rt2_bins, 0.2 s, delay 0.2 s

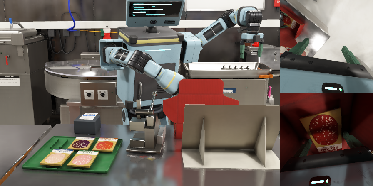R 443 69 867, 8 16 -98, -90 43 0, 105. L 411 435 1244, 0 0 -100, 0 100 0, 110. Base. Camera 1860 -820 1493, -90 36 -24, 38 93 -1

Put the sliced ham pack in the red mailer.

0 127 128 165 128 128 128 11 128 128 128 128 128 128 0 128 128 128
